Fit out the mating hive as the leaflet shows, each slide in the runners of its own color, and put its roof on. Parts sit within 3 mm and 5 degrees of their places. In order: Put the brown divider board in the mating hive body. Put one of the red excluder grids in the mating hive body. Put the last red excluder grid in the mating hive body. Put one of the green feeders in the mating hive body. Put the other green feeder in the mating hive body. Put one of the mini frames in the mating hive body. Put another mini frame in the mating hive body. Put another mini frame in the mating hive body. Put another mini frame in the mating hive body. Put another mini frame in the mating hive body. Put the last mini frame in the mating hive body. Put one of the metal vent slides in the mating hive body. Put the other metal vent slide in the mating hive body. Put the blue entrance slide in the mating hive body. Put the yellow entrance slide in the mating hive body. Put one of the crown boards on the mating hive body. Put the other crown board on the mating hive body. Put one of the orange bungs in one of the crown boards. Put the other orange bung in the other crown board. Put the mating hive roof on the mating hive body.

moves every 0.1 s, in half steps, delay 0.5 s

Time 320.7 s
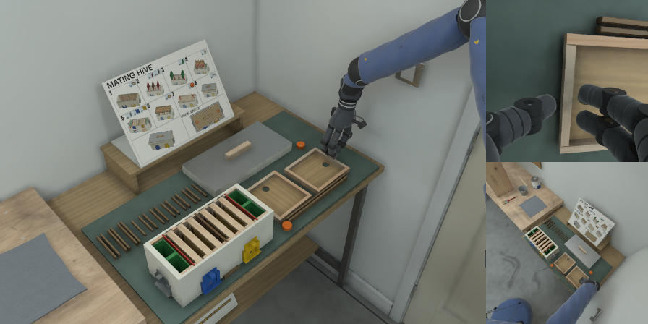C542 R576780580488599488429483431022t500477676i515521678m485521678e638621513

hold
hold
R498504498
R496510496
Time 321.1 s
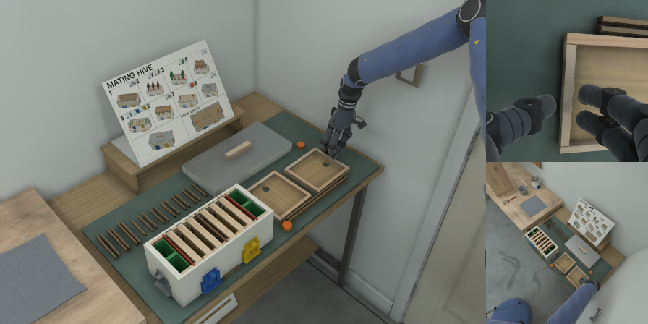C542 R576780581488599488429483431022t500477676i515521678m485521678e637621513

R492518497
R492520499
R496520498
R500518498
R500512496
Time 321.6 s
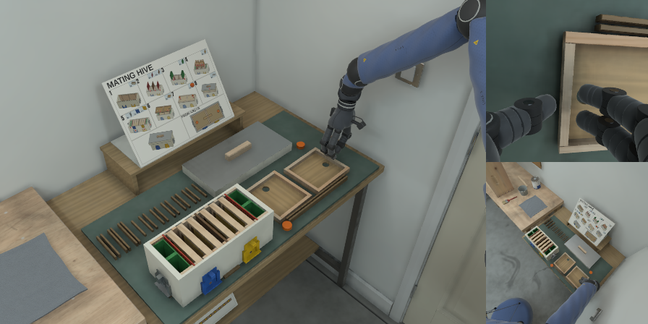C542 R575781580488599488429483431022t500477676i515521678m485521678e637623514

R500506496
hold
hold
Rt500504500i500496500m500495500
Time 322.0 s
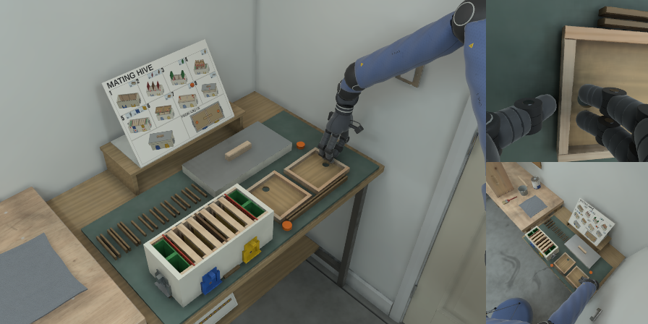C542 R574786581488599488429483431022t500477676i515521678m485521678e636626515

hold
Ri500496500
Rt500504500i500496500m500495500
Ri500496500m500495500
Rt500504500i500496500m500495500
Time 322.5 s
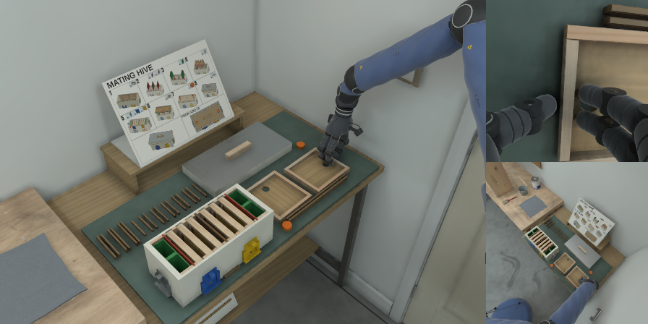C542 R574788581488599488429483431021t500478676i515521678m485521678e635626516

R500500498t500499500i500495500m500494499
Ri500501500m500494499
Rt500501500i500499500m500498500
Rt500510497i500493497m500493497
